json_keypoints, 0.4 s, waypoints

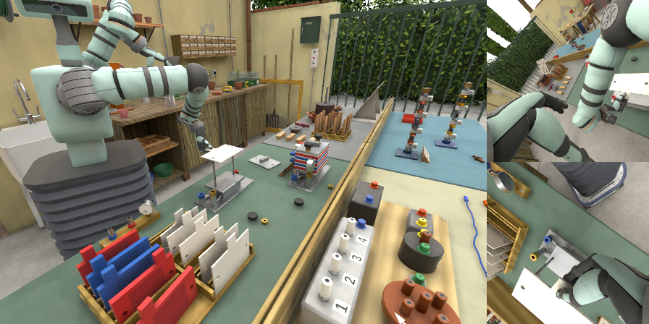R 403 -189 181, 21 -97 -9, -7 8 -99, 0, tips 13 34 104, 18 46 106, 3 46 106. L 283 -46 452, -1 1 -100, -100 -3 1, 81, tips 13 10 103, 18 -89 104, 3 -90 105. Base. Camera 106 -1010 537, 43 79 -44, 87 -49 -3
{"right": {"points": [378.2, -71.8, 191.8, 403.7, -189.5, 191.1, 402.4, -187.9, 171.2], "thumb": [12.8, 34.1, 104.2], "index": [17.8, 46.2, 105.7], "middle": [2.9, 45.8, 106.1]}, "left": {"points": [284.5, -47.7, 571.9, 232.8, -47.4, 452.5, 333.3, -44.6, 451.3], "thumb": [12.7, 10.3, 103.3], "index": [17.8, -89.1, 104.2], "middle": [3.4, -89.6, 105.2]}, "base": [0.0, 0.0, 0.000]}

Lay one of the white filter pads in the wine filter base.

{"right": {"points": [378.3, -72.6, 134.2, 403.7, -190.3, 133.4, 402.3, -188.7, 113.1], "thumb": [13.2, 43.8, 100.6], "index": [17.4, 40.6, 103.7], "middle": [3.3, 41.5, 104.2]}, "left": {"points": [284.5, -48.0, 571.9, 232.8, -47.6, 452.5, 333.3, -44.8, 451.3]}, "base": [0.1, 0.1, 0.000]}
